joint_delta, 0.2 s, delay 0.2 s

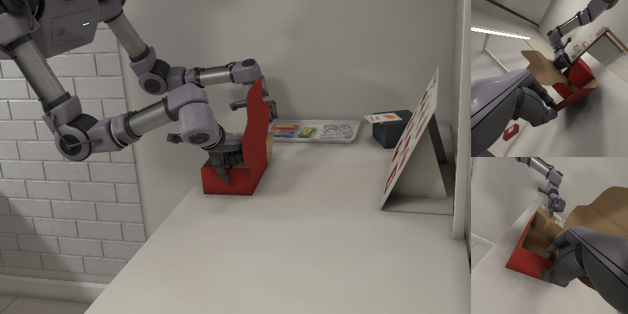R joints 17 -5 96 45 -97 -67, 493 -89 59, 4 22 -97, 17 96 23, 11, tips 15 28 125, 22 64 126, 5 43 74, -11 40 66, -27 38 59. L joints 10 24 86 98 -73 -86, 505 208 59, 31 -57 -76, -17 76 -63, 0, tips 15 -35 124, 20 -48 125, 5 -44 71, -11 -40 63, -27 -38 57. Torso joints 477. Base. Camera 931 -1390 588, -29 90 -34, 96 28 -8

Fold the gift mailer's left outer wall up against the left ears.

R495486508472501506501t500500500i500500499m500500500r500500500l500500500 L507487483472488492500t502485496i499509496m500500496r500500495l500500498
